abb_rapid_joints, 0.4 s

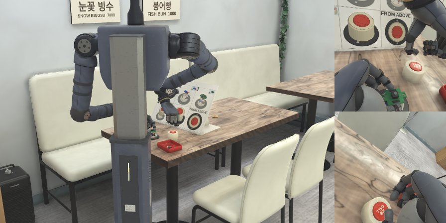R joints 68 19 -112 92 88 -93 -145, 347 -131 71, 0 0 -100, -73 -69 0, 6, tips 17 32 107, 18 63 108, 7 43 74, -9 40 66, -21 39 60. L joints -1 13 -23 90 69 -61 -21, 352 -9 42, -45 -58 -68, -77 63 -4, 15, tips 15 -26 124, 15 -66 126, 6 -45 63, -10 -43 56, -22 -42 51. Torso joints 778. Base. Camera -1525 -337 713, 95 12 -28, 13 -99 -1
T_ROB_R: MoveAbsJ [68.2,19.3,-112.4,92.2,88.5,-92.9,-145.3], vmax, fine, tool0;
T_ROB_R: g_MoveTo 6.3;
T_ROB_R: Set_thumb [17.4,31.7,106.8];
T_ROB_R: Set_index [17.9,62.8,107.7];
T_ROB_R: Set_middle [6.5,43.3,74.0];
T_ROB_R: Set_ring [-9.4,39.8,65.8];
T_ROB_R: Set_little [-20.9,39.4,59.7];
T_ROB_L: MoveAbsJ [-1.5,13.0,-22.9,89.8,69.1,-61.3,-20.5], vmax, fine, tool0;
T_ROB_L: g_MoveTo 14.6;
T_ROB_L: Set_thumb [15.2,-26.0,124.1];
T_ROB_L: Set_index [15.5,-66.4,125.7];
T_ROB_L: Set_middle [6.4,-44.8,62.6];
T_ROB_L: Set_ring [-9.9,-43.2,56.2];
T_ROB_L: Set_little [-21.9,-42.1,51.2];
Set_torso [778.4];
Set_base [0.0,0.0,0.0];

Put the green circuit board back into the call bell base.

T_ROB_R: MoveAbsJ [68.2,19.3,-112.4,92.2,88.4,-92.9,-145.2], vmax, fine, tool0;
T_ROB_R: g_MoveTo 6.9;
T_ROB_R: Set_thumb [17.3,31.7,106.8];
T_ROB_R: Set_index [18.0,63.3,107.5];
T_ROB_R: Set_middle [6.5,43.4,74.1];
T_ROB_R: Set_ring [-9.5,39.8,65.3];
T_ROB_R: Set_little [-20.7,39.4,59.9];
T_ROB_L: MoveAbsJ [-1.3,12.5,-22.9,88.7,69.1,-60.9,-20.6], vmax, fine, tool0;
T_ROB_L: g_MoveTo 0.0;
T_ROB_L: Set_thumb [15.7,-35.0,122.1];
T_ROB_L: Set_index [16.1,-57.4,123.1];
T_ROB_L: Set_ring [-10.0,-43.5,56.0];
T_ROB_L: Set_little [-21.5,-42.2,51.3];
